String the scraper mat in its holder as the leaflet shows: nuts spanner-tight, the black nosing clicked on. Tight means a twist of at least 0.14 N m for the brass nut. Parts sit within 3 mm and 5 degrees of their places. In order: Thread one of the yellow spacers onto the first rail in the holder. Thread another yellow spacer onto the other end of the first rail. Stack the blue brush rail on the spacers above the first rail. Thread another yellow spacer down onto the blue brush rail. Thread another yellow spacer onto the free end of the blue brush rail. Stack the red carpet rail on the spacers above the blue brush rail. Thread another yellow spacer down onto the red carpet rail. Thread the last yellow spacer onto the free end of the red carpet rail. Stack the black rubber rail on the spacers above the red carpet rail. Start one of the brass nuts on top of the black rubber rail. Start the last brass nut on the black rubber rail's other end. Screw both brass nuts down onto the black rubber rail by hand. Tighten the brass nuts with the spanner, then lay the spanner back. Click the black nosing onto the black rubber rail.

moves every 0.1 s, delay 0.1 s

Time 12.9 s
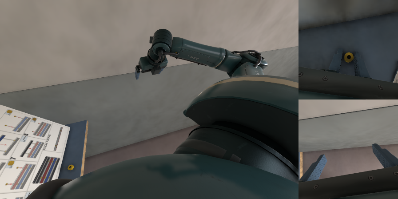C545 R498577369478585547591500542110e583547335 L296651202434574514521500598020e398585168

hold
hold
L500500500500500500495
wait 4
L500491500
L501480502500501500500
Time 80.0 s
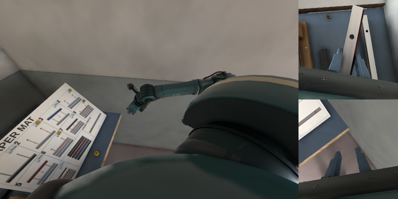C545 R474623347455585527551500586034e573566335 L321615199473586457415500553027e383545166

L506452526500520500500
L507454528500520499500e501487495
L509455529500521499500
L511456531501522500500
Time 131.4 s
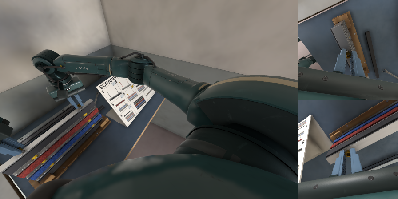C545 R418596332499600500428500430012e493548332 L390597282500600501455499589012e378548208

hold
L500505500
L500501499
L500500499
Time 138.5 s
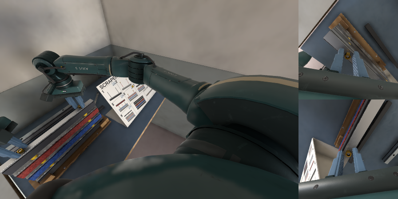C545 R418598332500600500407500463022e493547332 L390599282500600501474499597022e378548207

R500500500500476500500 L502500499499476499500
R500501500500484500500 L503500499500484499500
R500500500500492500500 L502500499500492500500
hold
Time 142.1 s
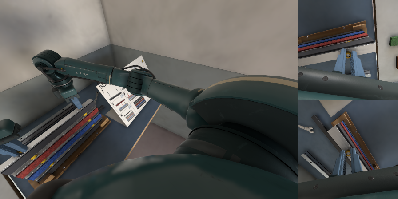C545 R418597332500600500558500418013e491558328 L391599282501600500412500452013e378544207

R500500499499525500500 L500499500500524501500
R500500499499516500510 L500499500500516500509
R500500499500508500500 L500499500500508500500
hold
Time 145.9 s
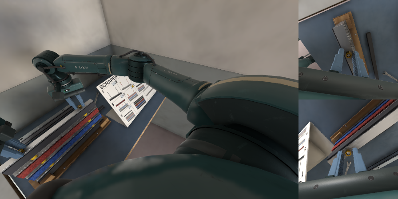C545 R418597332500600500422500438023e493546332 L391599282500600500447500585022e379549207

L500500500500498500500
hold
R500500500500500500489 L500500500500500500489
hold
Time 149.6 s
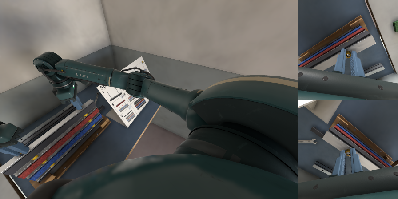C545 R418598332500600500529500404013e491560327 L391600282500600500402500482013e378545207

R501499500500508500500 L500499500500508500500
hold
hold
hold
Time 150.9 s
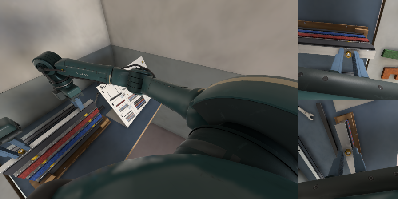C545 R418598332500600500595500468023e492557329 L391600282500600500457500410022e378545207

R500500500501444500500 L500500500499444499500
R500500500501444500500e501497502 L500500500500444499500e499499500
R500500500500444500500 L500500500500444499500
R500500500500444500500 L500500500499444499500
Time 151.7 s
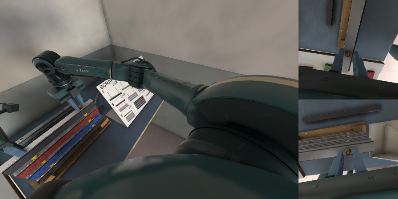C545 R418598332500600500532500595023e493552331 L391599282500600500590500457022e378546207

R500500500500444499500 L500500500500444499500
R500500500500444500500 L500500500499444499500
R500500500500444500500 L500500500499444499500
R500500500500444500500 L500500500499444500500e500499501
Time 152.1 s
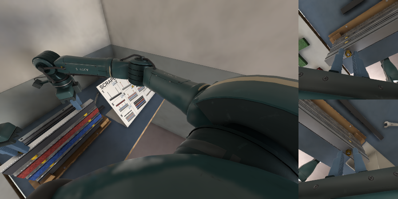C545 R418598332500600500451500587023e493550332 L391599282501600500592500539022e378547207

R500500500501444500500 L500500500499444500500
R500500500501444500500 L500500500500444500500
R500500500500444500500 L500500500500444499500
R500500500500444500500e499501500 L500500500499444499500
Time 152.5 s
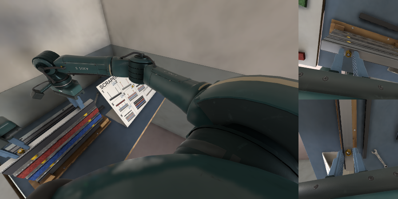C545 R418598332500600500403500522023e493548332 L391599282500600500533500594022e378547207

R500499501500445500500 L500500500499445499500
R500500500500454499500 L500500500499454500500
R500500500501465500500 L500500499500465500500
R500501499500476500500 L500500500500476499500
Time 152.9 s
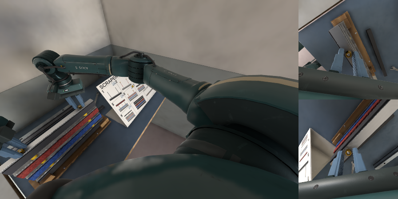C545 R418597332500600500416500447023e493547332 L391599282500600500456500590022e379549207

R501501500500484500500 L500500500500484499500
R500500500500492500500 L500500501500492500500
L500500500
hold
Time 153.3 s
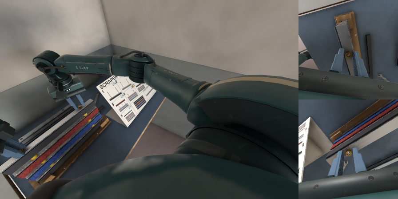C545 R418597332500600500424500435023e493547332 L391599282500600500443500582022e379549207

R500501500500500500489 L500500500500500500489
hold
hold
R500500500500500500497
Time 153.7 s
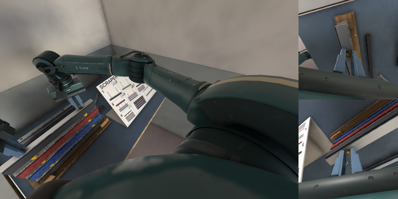C545 R418598332500600500424500434013e493547332 L391599282500600500443500582013e379549207

hold
hold
R500500500500503500500 L500500500500503500500
R500500500500517500500 L500500500500517500500
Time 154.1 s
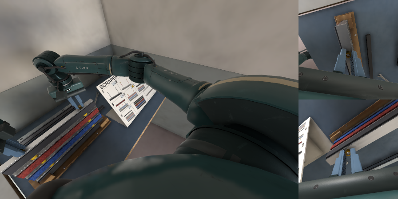C545 R418598332500600500423500436013e493547332 L391599282500600500445500583013e379549207

R500500500500533500500 L500500500500533500500
R500500500500545500500 L500500500500545501500
R500500500500552500500 L500500500501552501500
R500500500500556500500 L500500500501556501500e499494499
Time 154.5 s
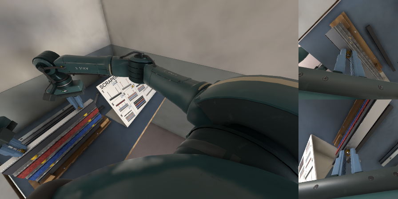C545 R418598332500600500400500492013e493548332 L391599282500600500503500600013e379549207

R500500500499556500500 L501500499501557501500
R500500500499556501500 L501500499501556501500
R500500500500556501500 L500500500500556500500
R500500500500556500500 L500500500500556500500
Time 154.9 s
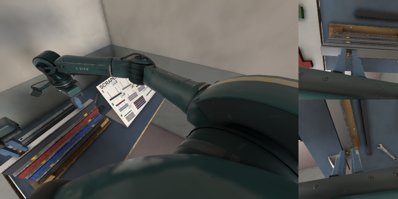C545 R418598332500600500427500569013e493549332 L391599282500600500577500564013e378547207

R500500500500556500500e499506498 L500500499501556501500
R500500500500556500500 L500500499501556501500
R500499500500556500500 L500500499500556501500
R500499500500557500500 L500500499500556501500
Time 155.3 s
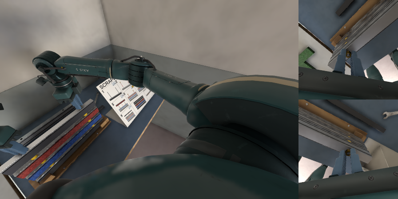C545 R418598332500600500492500600013e493551331 L391599282500600500600500497013e378547207

R500499500500557500500 L500500499501556501500
R500499500500556500500 L500499499501556500500e499494498
R500499500500556500500 L500499499500556501500
R500499500500556501500 L500499500500556501500
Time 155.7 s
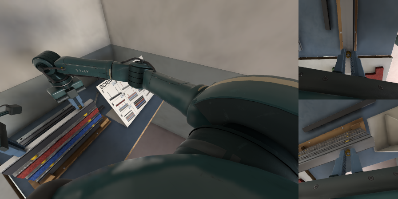C545 R418597332500600500576500565013e492553330 L391599282500600500556500417013e378545207

R500499500500556501500e499509497 L500499500500557501500
R500499500500556500500 L500499500501557501500
R500499500500556500500 L500499500501556501500
R500499500500556500500 L500499500501556501500
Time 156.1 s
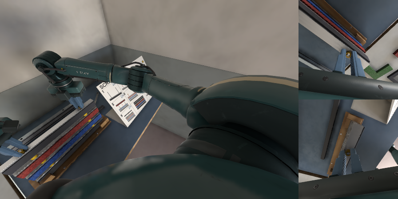C545 R418598332500600500599500487013e492556329 L391599282500600500476500403013e378544207

R500499500499556500500 L500499500501556501500
R500499500499556500500 L500499500501556501500
R501499500500555500500 L500499500500554501500
R501499500500546500500 L500499500500546501500
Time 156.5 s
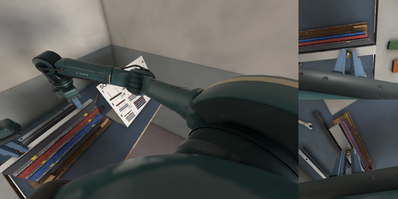C545 R418598332500600500565500424013e492558328 L391599282500600500417500444013e378544207

R501499500500535500500 L500499500500535500500
R500499500500524500500 L500499500501524500500
R500499500500516500510 L500499500501516500509
R501499500500508500500 L500499500500508500500
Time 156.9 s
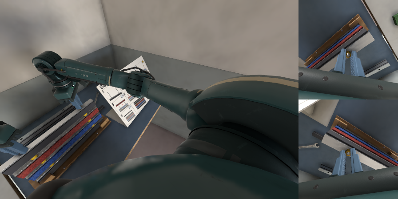C545 R418598332500600500521500402013e491560327 L391599282500600500400500490014e378544207

hold
hold
L500500500500500500500
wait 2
R500500500500483500500 L500500500500483500500e500498500
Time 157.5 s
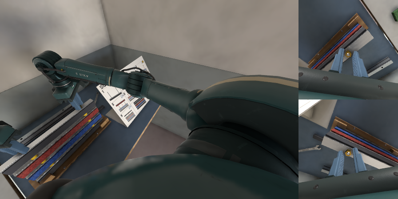C545 R418598332500600500519500402023e491560327 L391599282500600500400500493022e378544207

R500500500500466500500 L500501500500466500500
R500500500500454500500e501497502 L500500500500454500500
R500500500500447500500 L500500499499447499500
R499499500500444500500 L500500499499444499500
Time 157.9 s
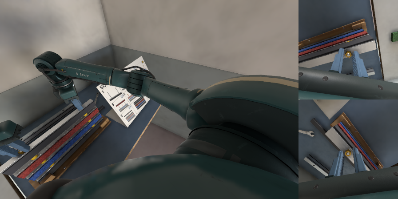C545 R418598332500600500574500432023e492558328 L391599282500600500424500435022e378544207

R500499500501444500500 L500500500499444499500
R500500500501444500500 L500500500500444499500e500499501
R500500500500444500500 L500500500500444499500
R500500500500444500500 L500500500499444499500
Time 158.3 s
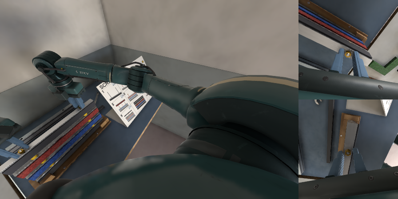C545 R418597332500600500600500509023e492555330 L391599282500600500498500400022e378544207

R500500500500444500500 L500500500499444499500
R500500500500444500500 L500501500499444500500
R500500500501444500500 L500500500500444500500
R500500500501444500500 L500500500500444499500
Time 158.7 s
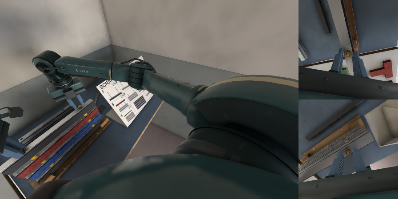C545 R418598332500600500560500580023e493552331 L391599282500600500573500431022e378546207

R500500500500444500500 L500500500499444499500
R500500500500444500500 L500500500499444499500
R500500500500444500500 L500500500499444500500
R500500500500444500500 L500500500500444500500e500500500
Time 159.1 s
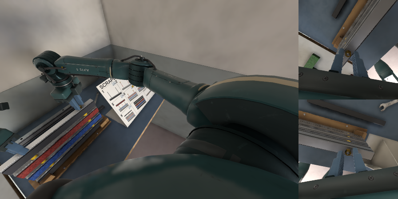C545 R418598332500600500491500600023e493551332 L391599282500600500600500497022e378547207

R500499500501444500500 L501500500500444499500
R500500500501444500500e498499500 L500500500500443499500
R500500500500444499500 L500500500499443499500
R500500500500444499500 L500500500499444499500
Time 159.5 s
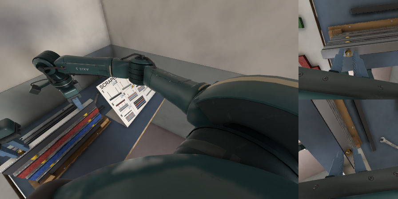C545 R418598332500600500414500551023e493549332 L391599282500600500560500580022e378547207

R500500500500444500500 L500500500499444499500
R500500500500444500500 L500500500499444500500
R500500500500445500500 L500500500499446500500
R500500500500454500500 L500500500500455499500
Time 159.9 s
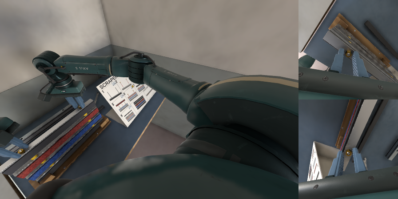C545 R418598332500600500404500471023e493547332 L391599282500600500483500598022e379549207

R500500500500465500500 L500500500500465499500
R500500500500476500500 L500500500500475500500
R500500500500484500500 L501500500500484500500e500498501
R500500500500492500500 L501500500500492500500
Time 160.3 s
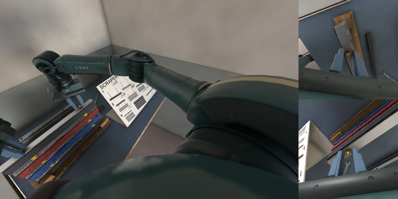C545 R418598332500600500422500438023e493547332 L391599282500600500447500585022e379550207

hold
hold
R500500500500500500489 L500500500500501500489
hold
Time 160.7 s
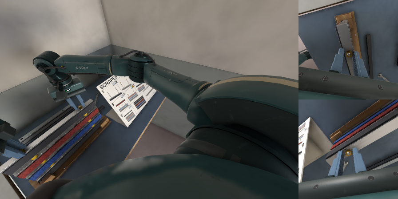C545 R418598332500600500424500435023e493547332 L391599282500600500443500582022e379549207

hold
hold
R500500500500500500497
hold
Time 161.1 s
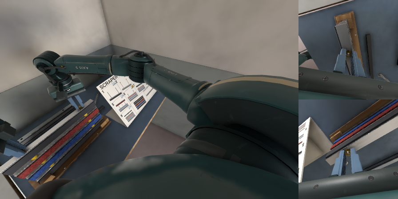C545 R418598332500600500425500434013e493547332 L391599282500600500444500583013e379549207

hold
R500500500500500500496
R500500500500500500508
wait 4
R500500500500517500500 L500500500500516500500
R500500500500535500500 L500500500500534500500
R500500500500546500500 L500500500500546501500
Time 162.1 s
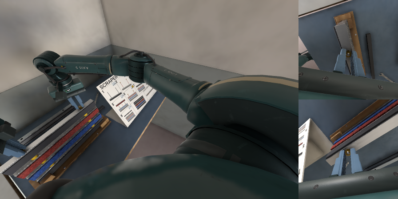C545 R418598332500600500414500448013e493547332 L391599282500600500458500591013e379549207

R500500500500552500500e500505499 L500500500501553501500
R500500500500556500500 L500500500501556501500
R500500500500556500500 L500500500500556501500
R500500500500556501500 L500500500500556501500
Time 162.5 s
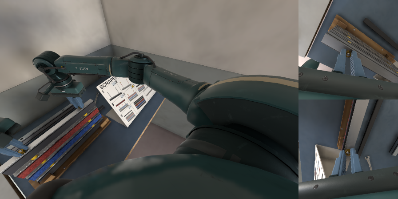C545 R418598332500600500403500523013e493548332 L391599282500600500534500594013e378548207

R500500500500556501500 L500500500501556500500e499495498
R500500500500556500500 L501500500501556500500
R499500500499556500500 L501500500501556501500
R499500500500556501500 L501500500501556501500
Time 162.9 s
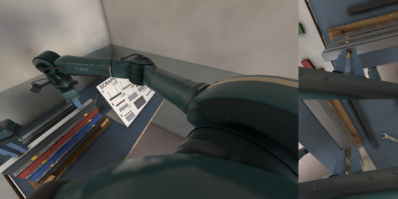C545 R418598332500600500443500582013e493549332 L391599282500600500588500547013e378547207

R500499500500556501500e500507499 L501500500500556500500
R500499500500556501500 L501499500500557500500
R499499500500556500500 L501499500501557501500
R500499500500556500500 L501499500501556501500
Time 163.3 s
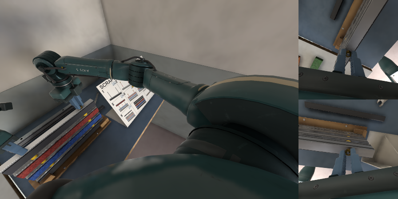C545 R418598332500600500523500597013e493552331 L391599282500600500594500466013e378546207

R500499500500557501500 L501499500500556500500
R500499500500557501500 L501499500500556500500e500496501
R500499501500556500500e497507496 L501499500501556501500
R500499501500556500500 L501499500501556501500
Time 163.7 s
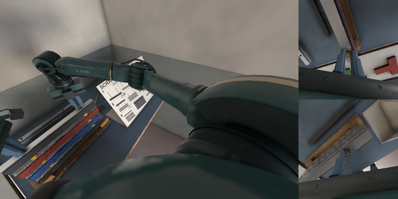C545 R418598332500600500592500538013e492555330 L391600282500600500528500404013e378545207

R500499500500556500500 L501499500501556500500
R500499501500556500500 L500499500500556500500
R500499501500556501500 L500499500501556501500e500496501
R500499500500556501500 L501499500501556501500
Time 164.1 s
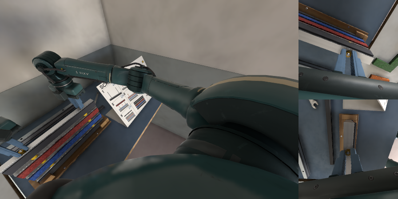C545 R418598332500600500590500457013e492557329 L391599282500600500447500415013e378545207

R501499500500555500500 L501499499501555501500
R501499500500546500500 L500499500500546501500
R500499500500535500500 L500499500500535500500
R500499500500524500500 L500499500500524500500
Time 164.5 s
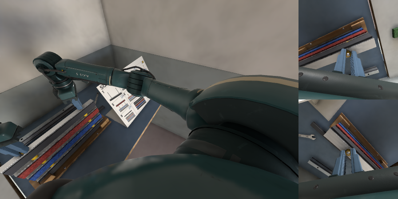C545 R418598332500600500538501408013e491560328 L391600282500600500404500472013e378544207

R500499500500516500510 L500499500500516500509
R501499500500508500500 L500499500500508500500
hold
hold
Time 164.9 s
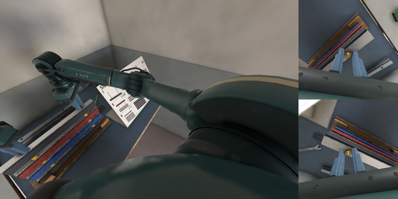C545 R418598332500600501519501402023e491560327 L391600282500600500400500493022e378544207

L500500500500500500500
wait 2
R500500500500483500500 L500500499500483500500
R500500500500466500500 L500500500500465500500
R500500500500454500500 L500500500500454500500
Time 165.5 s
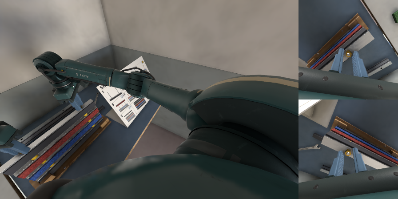C545 R418598332500600500528500404023e491560328 L391600282500600500401500483022e378544207

R500500500500448500500e501496503 L500500500499448499500e499498500
R500500500500444500500 L500501500499445499500
R499500500500444500500 L500500500500444499500
R500499500501444500500 L500500500500444499500
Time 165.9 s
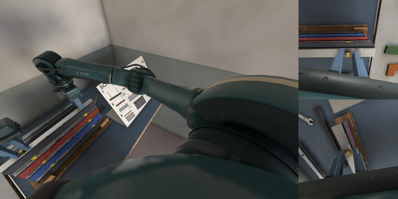C545 R418598332500600500591500458023e492556329 L391599282500600500448500415022e378544207

R500499500501444500500 L500500500499444499500
R500500500500444500500 L500500500499444499500
R500500501500444499500 L500500500499443499500
R500500500500444500500 L500500500499443500500
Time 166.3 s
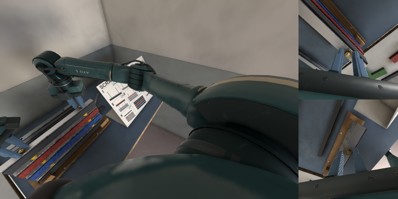C545 R418598332500600500592500539023e492553330 L391599282500600500528500404022e378545207

R500500499500444500500 L500500500500444500500
R500500500501444500500 L500500500500444499500
R500500500501444500500e500498501 L500500500500444499500
R500500500500443500500 L500500500499444499500
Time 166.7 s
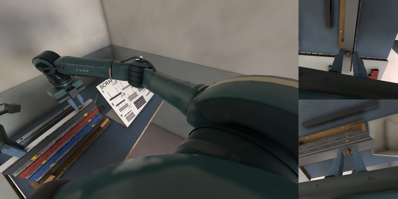C545 R418598332500600501532500595023e493551331 L391599282500600500590500457022e378546207

R500500500500444500500 L500500500499444499500e500499500
R500500500500444500500 L500500500499444499500
R500500500500444500500 L500500500499444500500
R500500501500444500500 L500500500499444500500
